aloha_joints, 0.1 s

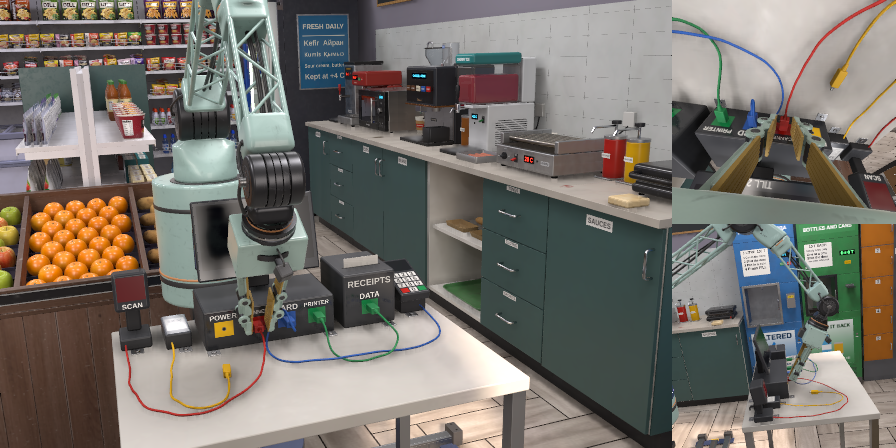R joints 1 56 91 -1 63 -1, 720 -20 64, -50 0 -87, 1 -100 0, 30. Torso joints 251. Base. Camera 1911 -269 543, -92 31 -24, 33 94 -3
[0.023, 0.976, 1.586, -0.014, 1.100, -0.019, 0.17, 0.251, 0.000, 0.000, 0.000]

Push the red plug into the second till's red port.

[0.023, 0.974, 1.588, -0.014, 1.097, -0.019, 0.20, 0.251, 0.000, 0.000, 0.000]
